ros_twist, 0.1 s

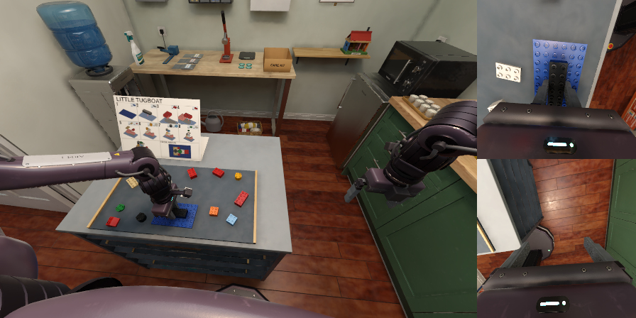R 438 -335 206, 0 0 -100, 0 -100 0, 110. L 381 307 35, 0 0 -100, -100 -5 0, 30. Base. Camera 133 12 669, 66 11 -75, 16 -99 0

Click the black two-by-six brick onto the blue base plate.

right_twist: {linear: {x: 0.000, y: 0.000, z: 0.000}, angular: {x: 0.00, y: 0.00, z: 0.00}}
right_gripper: {position: 0.110}
left_twist: {linear: {x: 0.000, y: 0.000, z: 0.000}, angular: {x: 0.00, y: 0.00, z: 0.00}}
left_gripper: {position: 0.042}
cmd_vel: {linear: {x: 0.000, y: 0.000}, angular: {z: 0.00}}
